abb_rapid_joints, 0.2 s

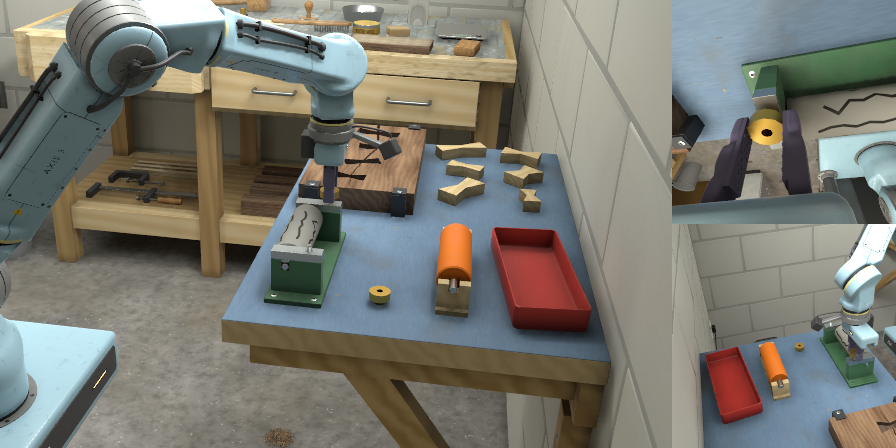R joints -6 31 39 84 -45 85 -159, 515 279 92, 0 0 -100, 4 -100 0, 27. Torso joints 370. Camera 683 -867 571, -12 90 -42, 99 15 3
MoveAbsJ [-6.3,31.4,39.5,84.3,-45.0,85.3,-159.1], vmax, fine, tool0;
g_MoveTo 26.9;
Set_torso [369.6];

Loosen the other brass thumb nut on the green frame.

MoveAbsJ [-6.0,31.3,39.6,84.4,-44.5,85.3,-159.0], vmax, fine, tool0;
g_MoveTo 38.0;
